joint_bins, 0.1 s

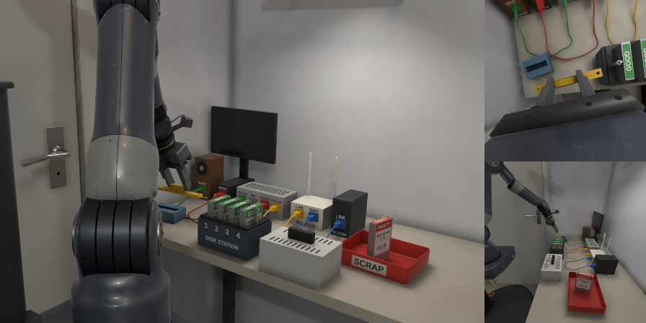R joints -40 28 94 -28 36 55, 488 272 135, 49 4 -87, 8 -100 0, 43. Torso joints 445. Camera -370 -500 460, 81 54 -23, 56 -83 3

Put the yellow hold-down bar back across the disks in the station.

136 120 130 134 132 118 76 128
